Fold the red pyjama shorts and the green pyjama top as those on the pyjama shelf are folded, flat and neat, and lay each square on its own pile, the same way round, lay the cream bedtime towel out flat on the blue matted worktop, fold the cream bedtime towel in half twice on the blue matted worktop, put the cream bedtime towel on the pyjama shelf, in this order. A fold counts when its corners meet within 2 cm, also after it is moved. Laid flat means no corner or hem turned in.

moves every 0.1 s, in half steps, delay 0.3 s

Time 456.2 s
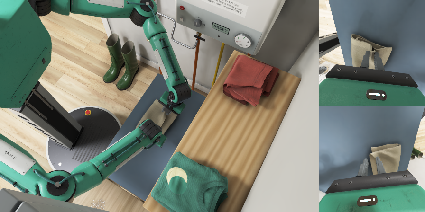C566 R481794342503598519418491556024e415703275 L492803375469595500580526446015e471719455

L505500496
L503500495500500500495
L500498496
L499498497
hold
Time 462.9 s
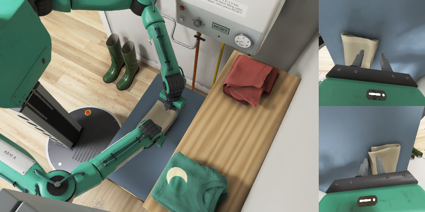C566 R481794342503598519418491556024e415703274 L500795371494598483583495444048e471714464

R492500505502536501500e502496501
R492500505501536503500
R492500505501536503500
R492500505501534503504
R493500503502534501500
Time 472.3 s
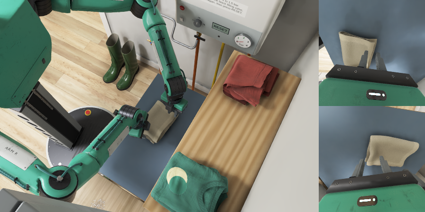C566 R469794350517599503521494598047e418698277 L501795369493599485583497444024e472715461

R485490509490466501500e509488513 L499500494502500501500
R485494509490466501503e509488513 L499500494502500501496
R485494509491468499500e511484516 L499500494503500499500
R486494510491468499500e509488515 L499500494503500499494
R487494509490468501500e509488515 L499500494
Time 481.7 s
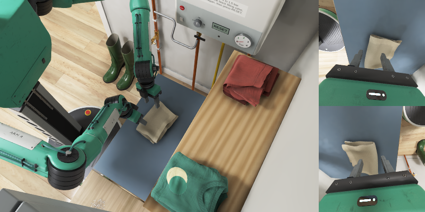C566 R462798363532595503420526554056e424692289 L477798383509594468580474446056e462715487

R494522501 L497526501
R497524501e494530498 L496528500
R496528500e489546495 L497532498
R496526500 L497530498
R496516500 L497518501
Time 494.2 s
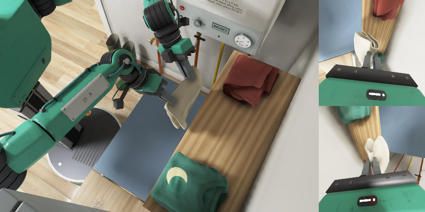C566 R502693338565573481438566542008e408638277 L516693358541574447563435458009e474677475

R544500464498500496500e511516505 L546498465
R547500464498500496500e513516509 L547498464498498496500
R548498462498500496500e515518510 L549498465
R549502460498500496500 L550502463498500496500
R550504458498502496500 L551504461
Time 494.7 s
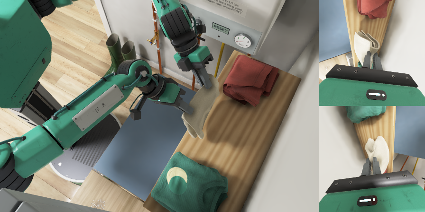C566 R515692330567572480439568541008e410642277 L529692349543572445561432459008e477678465

R553506458498502496500 L554506461499500494500e507500440
R555508459498500496500 L555506462e506500435
R543508466498500496500 L544504469e503502443
R519502481 L520500484e500502469
R500496496 L501496498
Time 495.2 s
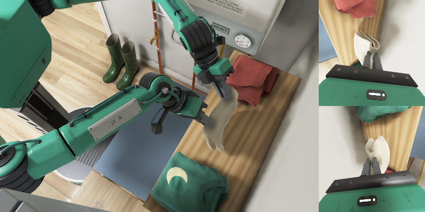C566 R531694318568570479441570540008e414649280 L546694338545570444559430460008e479678449

hold
L495496504
L497496501498500499500
hold
hold
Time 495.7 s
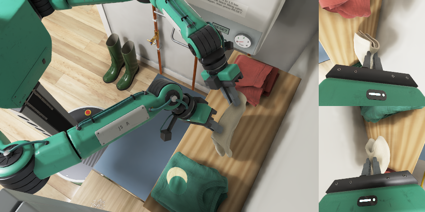C566 R534694316569569479441571540008e415650281 L549694336545570444559430460008e479678446

hold
hold
hold
L497498501
R497498498
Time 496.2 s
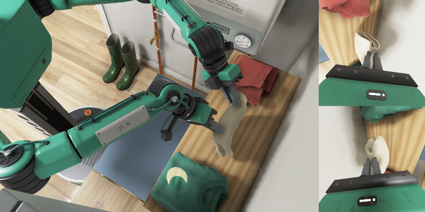C566 R534694316569569479441571540008e415650281 L549694336545569444559429460008e479678446

hold
hold
hold
hold
hold
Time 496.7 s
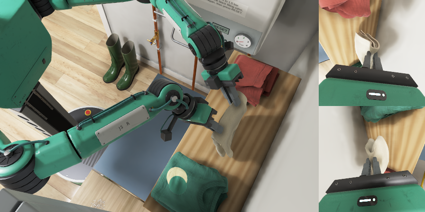C566 R534694316569569479441571540008e415650281 L549694336545569444559429460008e479678446

hold
hold
hold
hold
hold
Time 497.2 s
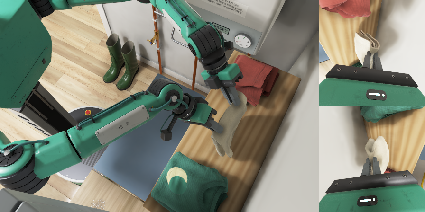C566 R534694316569569479441571540008e415650281 L549694336545569444559429460008e479678446

hold
hold
hold
hold
hold
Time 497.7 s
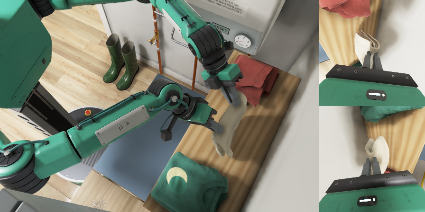C566 R534694316569569479441571540008e415650281 L549694336545569444559429460008e479678446

hold
hold
hold
R512502489498496499500 L510500492501496498500
R528506478498494499500 L522504483501492498500
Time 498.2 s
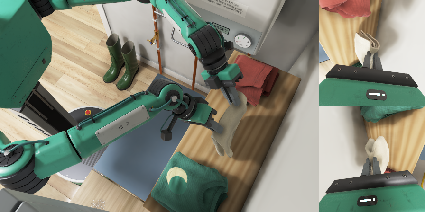C566 R534694316569569479441571540008e415650281 L549694336545569444559429460008e479678446

R532510473501494498500 L525510480500492500500
R525514476501492498500 L518512483500492500500
R514512485498492499500 L510512492501492498500
R504512493498492499500 L502510497499492497500
R496514500 L495514504
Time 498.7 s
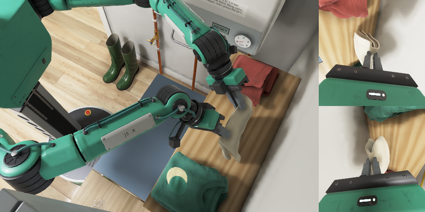C566 R540696312570569482440570537008e417654282 L554696333547569446561430463008e479678441

R489518502e503510499 L488518507
R485520505e503508499 L486522508
R483522508e501508498 L485524509
R480526509499500502500 L481524511502498501500
R477524509501500503500 L480524513
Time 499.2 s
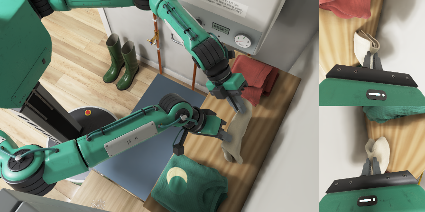C566 R541701312571569485438571534008e417657281 L554701332550569448561429466008e479680440

R474524512 L477526514501500503500
R475526513501500503500 L474528514502500504500
R475528513 L476526515
R476528511502500504500 L477526514502500504500
R476526511 L478526512
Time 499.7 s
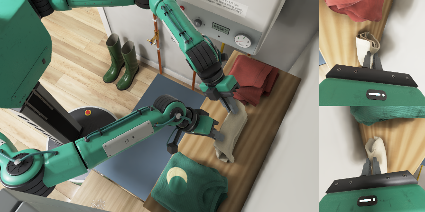C566 R536708314570570485438570535008e416658278 L549708335549570448562430465008e479684445

R476524511502500504500 L478524512502500504500
R477522509501500506500e503506502 L478524512502500504500e502504508
R479520510501500506500 L480522513502500504500
R480520509502500504500 L481520511502498504500
R480522509502500504500 L482522510504498505500
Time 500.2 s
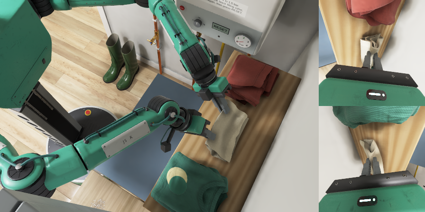C566 R531715318568572486436567536008e416660276 L544715338547572450564433464008e479687450

R482522505502498504500 L483522508504500505500
R485520505501500506500 L486520508503500507500
R485520505503500507500 L487520506
R487520506 L488520507502500504500
L491516504
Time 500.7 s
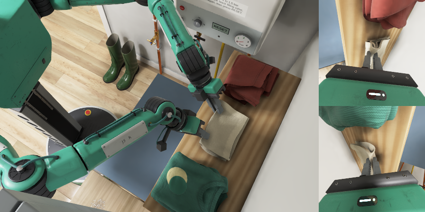C566 R527722320565575488433564537008e416662275 L540722341544576451567436462008e479689453

R494504498
L497502501
R497500498
R499496497 L499498502
R500480496500500500500 L501482498501498498500
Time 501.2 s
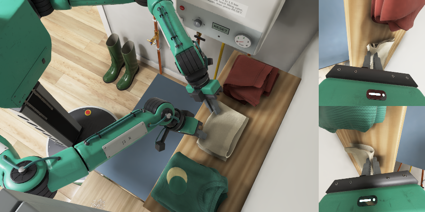C566 R526725321564576489432563538008e416663275 L538724342543576452568437462009e478690454

R504462493499500497500e502482508 L505464496499498497500
R508452491498500496500e498482506 L509452494498500496500
R508450491496500495500e502486508 L510450492497500493500
R509450489496500495500e502486508 L513450491497500493500
R512450489497500493500 L514450490497500493500
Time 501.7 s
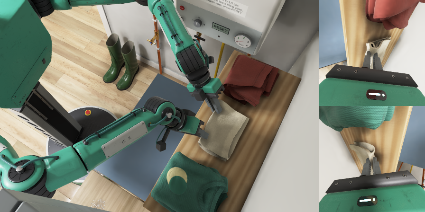C566 R527720320565575488433564538008e415661275 L540720341544576452568436463008e479689453

R516450486495500492500 L517450487497500493500
R517450485494500491500 L519450486495500492500
R521448482494500491500 L521446485495500490500
R521450482495500490500 L522448483495498490500
R523458482495500490500 L525458483496498491500
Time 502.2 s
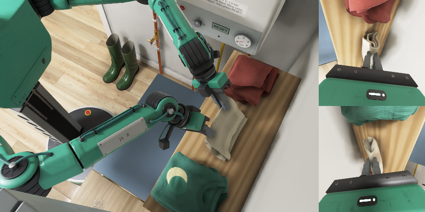C566 R532706317569571486436569535008e415656276 L545707338548571449564432464008e479683450

R527468479494500491500 L527468479496500491500
R529480476495502492500e513506520 L531480477495500492500
R533490474497502493500e515512521 L536488478495500492500e500496460
R536492473495500492500e519520522 L537494476497500493500e500496455
R540494471495500492500e522524526 L541494474497500493500
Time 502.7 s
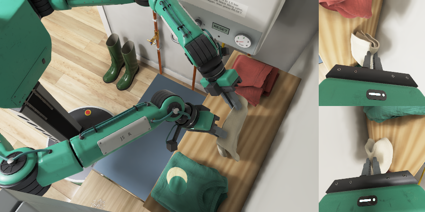C566 R540697312574565483442575532008e416654279 L552697333553565446558426467008e479680443

R542496468495500492500 L543494470497498493500
R541496469497500493500 L542496472497498493500
R525496480498500496500 L525498483
L506498494498500496500
L496496502499500497500
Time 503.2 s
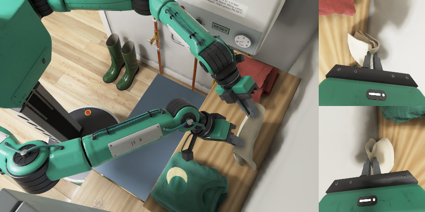C566 R550697306577561481445578530008e419658283 L563696326556562445555422469008e479679433

hold
hold
hold
hold
hold
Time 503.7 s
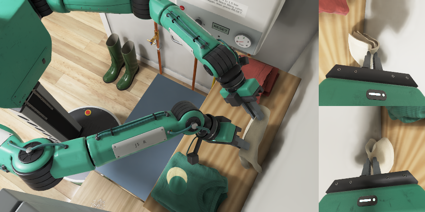C566 R553696304577560481446579530008e421660285 L565696325557560444554421470008e478680429

hold
hold
hold
hold
hold
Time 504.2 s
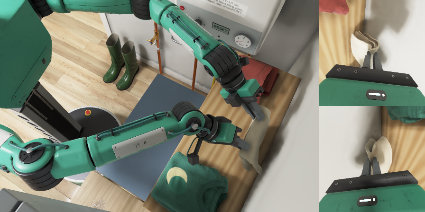C566 R553696304577560481446579530008e421660285 L566696324557560444554421470008e478680429

hold
hold
hold
hold
hold
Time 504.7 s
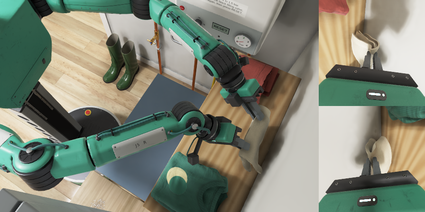C566 R553696304577560481446579530008e421660285 L566696324557560444554421470008e478680429

hold
hold
hold
hold
hold
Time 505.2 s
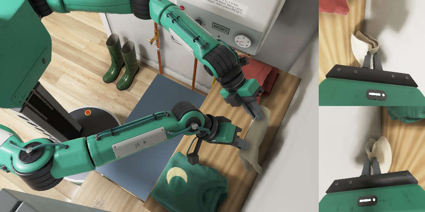C566 R553696304577560481446579530008e421660285 L566696325557560444554421470008e478680429

hold
hold
hold
hold
hold
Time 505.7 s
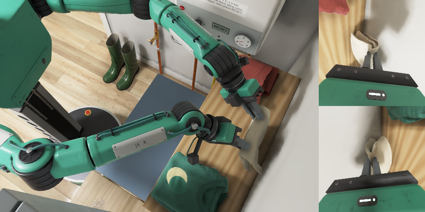C566 R553696304577560481446579530008e421660285 L566696325557560444554421470008e478680429

hold
hold
hold
hold
hold
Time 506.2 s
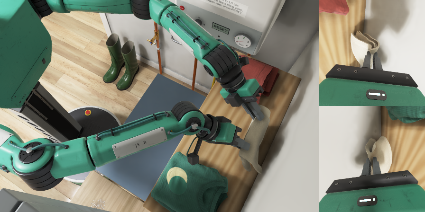C566 R553696304577560481446579530008e421660285 L566696325557560444554421470008e478680429

R492510502 L492508505
R487520506 L488518507
R483522508 L485522509
R483518508 L482518510
R480514509 L481514511
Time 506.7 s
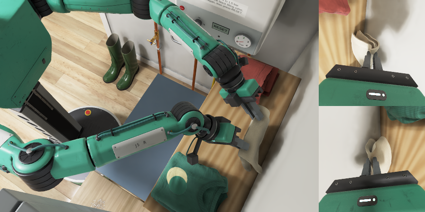C566 R552698304577560481446579530008e421660285 L565698325557560444554421470008e479680430

R476510511500500500500 L480512513502500501500
R475508513502500501500 L477510514
R474508514e498496499 L473508516501500503500
R471506515501500503500 L472506518
R470504517 L472504518502500501500
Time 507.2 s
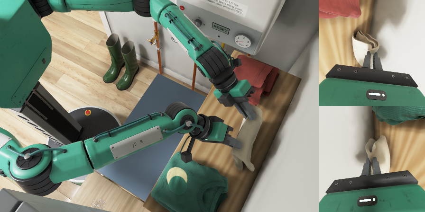C566 R548703307577561481446578530008e419661282 L561703328557561445554422469008e479683435

R468502517501500503500 L469502518502500501500e499498523
R468502517 L469500518
R476498511 L478496512
L490498505502500501500
hold
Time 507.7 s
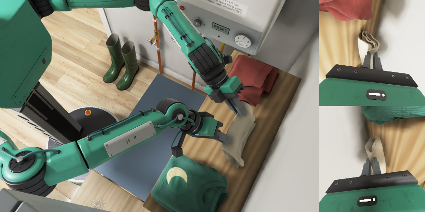C566 R541705312576563482444577531008e416657279 L553705332556562445555423469008e479684445

hold
hold
hold
hold
hold
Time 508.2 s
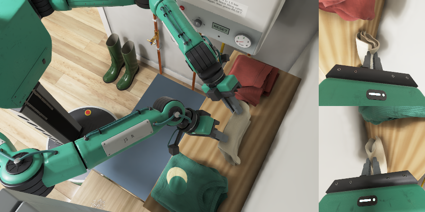C566 R540705312576563482444577531008e416657278 L553705333555563445556423468008e479684445

hold
hold
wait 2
R484506506502500501500 L486506508502498501500
R475514513502500504500 L476514515502498504500
R471518515503502507500 L472518518503500507500
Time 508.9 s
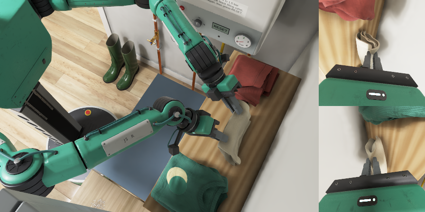C566 R540705312576563482444577531008e416657278 L553705333555563445556423468008e479684445

R473520516503502507500 L472520518503500507500
R474520514504500505500 L476520515504500505500
R475522513504500505500 L477522514504500505500
R476522511503500507500 L475524513504500505500
R476524511503500507500e503506502 L475524513503500507500
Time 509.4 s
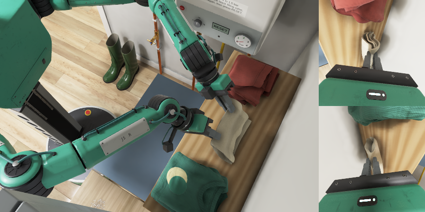C566 R534709316573566483441574533008e416658277 L547709337553566447559426467008e479685449

R477524509503500507500 L478522512503500507500
R479524510503500507500 L479522510504500505500
R480526509503500507500 L482524510506500506500
R481524507504500505500 L483524508505500508500
R482522505505500508500 L483524508505500508500
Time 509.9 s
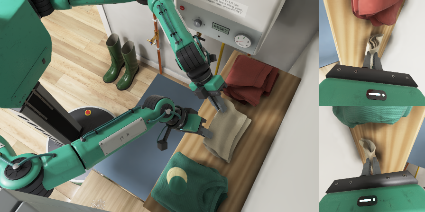C566 R529716319570570485437570535008e415658276 L542716340549570448562430465008e479688453

R484522506505500508500 L486522508505500508500
R484520506505500508500 L487520506505498508500
R486520503505500508500 L487518506505498508500
R490512501503500507500 L491512504504500505500
hold
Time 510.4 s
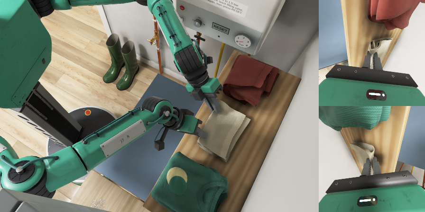C566 R526723321566574488434565537008e415661275 L539723342545575451567435463008e478690455

hold
hold
R496500500497500493500 L497502501497500493500
R494498501492500486500e501496503 L496502500492500486500
R494498501490500482500 L494502501490500482500e496512517
R494498501490500482500 L496502502490500482500
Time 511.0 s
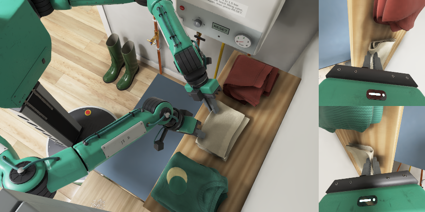C566 R525725322564576489432563537008e415663274 L538724342543576452568437462008e478691456

R494500501489500481500 L494502501489500481500
R496500500489502481500 L496502500490500479500
R494498501489500481500 L496500500491500480500
R494496501490500482500 L496498500490500482500
R494496501490500482500 L494498501489500481500
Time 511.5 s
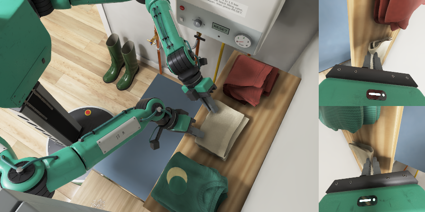C566 R524725322576563482444577531008e415663274 L537725343555563445556424469008e476695462

R496496500490500482500 L496498500489500481500
R494498501490500482500e503514502 L496498500490500482500
R494498501490500482500 L496496500490500482500
R494498501490500482500 L496496500490500482500
R496496500490500482500 L496498500492500483500
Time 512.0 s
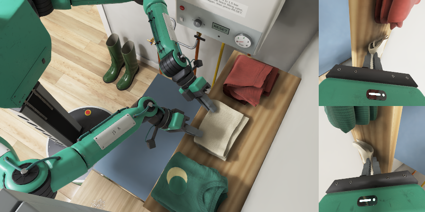C566 R524725322584550477456586524008e415665273 L537725343564549441544414476008e475700465

R496496500492500483500 L496496500492500483500
R494498501491500485500 L494496501491500485500
R494498501491500485500e508512510 L494498501491500485500
R496496500492500486500 L496498500491500485500
R497496498495500490500 L496496500495500490500
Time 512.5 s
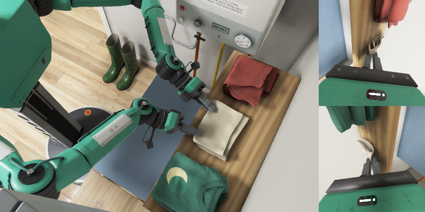C566 R523725323590534474470594517008e416669274 L536724343570534437530406483008e472708468

hold
hold
hold
R496496500
hold
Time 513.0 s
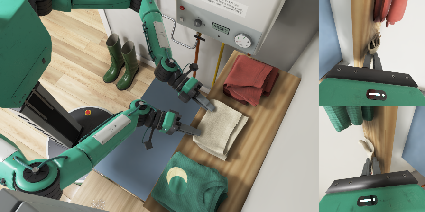C566 R523725323593524472479597512008e417670275 L536724344573524436521403488007e470714469

L498494499500500500504
L499488497
L500484496500500500511
L499484497
L499486497498500499512
L498490499
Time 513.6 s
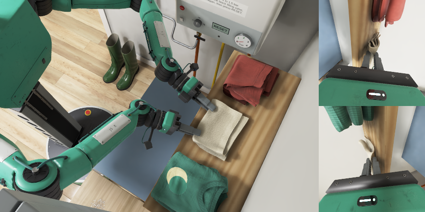C566 R523724323593524472479597512008e417670275 L536723343573524436521403488022e470714468

L494494501
L488496507
L483498513
L478496517e498494515
L477496518
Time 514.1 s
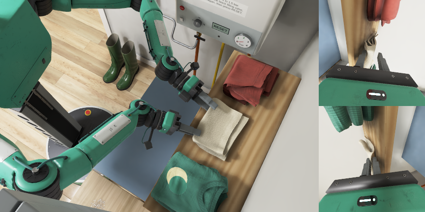C566 R523724323593524472479597512008e417670275 L536721343573523435521403489036e471713468

L478496517
L478500517
L479498515
L481498511
hold
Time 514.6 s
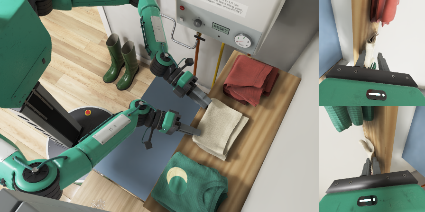C566 R523724323593524472479597512008e417670275 L531721348573523435521403489036e469712473

hold
hold
hold
hold
hold
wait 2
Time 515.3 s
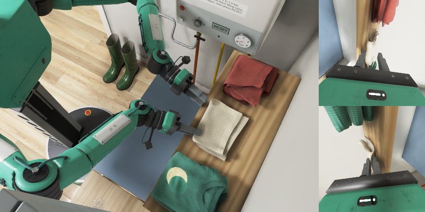C566 R523724323593524472479597512008e417670275 L529721350573523435521403489036e468713476

L497478501508498510497
L500460504514496519494
L500454507517494522500
L501466506515494524493
L508476498519496526500
L519484493521496527492
L533490485521496527500
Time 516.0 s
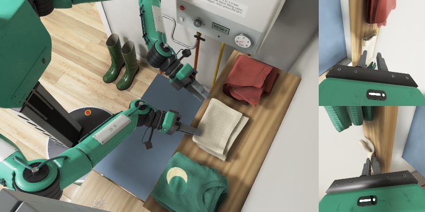C566 R523724323593524472479597512008e417670275 L529714351571539440534408481023e471703475

L541492476522494528494
L546492472522494528500
R497498498 L545492470521496527500e516456411
L543498473519496522500e511466412
L542500475517496518500
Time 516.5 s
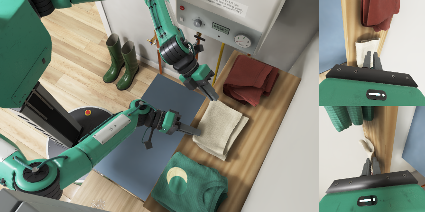C566 R523724323593524472479597512008e417670275 L540711347558568455559427466008e478687459

L541508474514498516500
L543510473515498514492
L542512475515498514500
L538514474515498514500
L530516479515496514500
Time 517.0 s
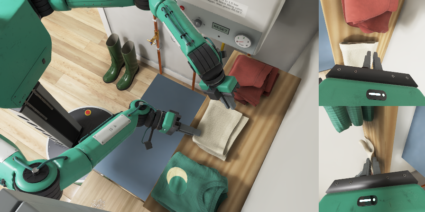C566 R523725323593524472479597512008e417670275 L552713340545583467571445457000e479681436

L520516484514496511500
L514514490509498508500
L509514494505500503500
L506516499503500502500
L503516499
